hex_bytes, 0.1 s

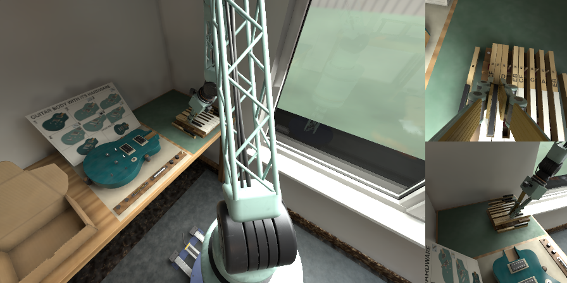R -135 650 839, -41 85 33, 61 -1 79, 9. Base. Camera 1577, 0 72 70, 100 0 0

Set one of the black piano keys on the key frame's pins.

800800800800800800E3A800800800
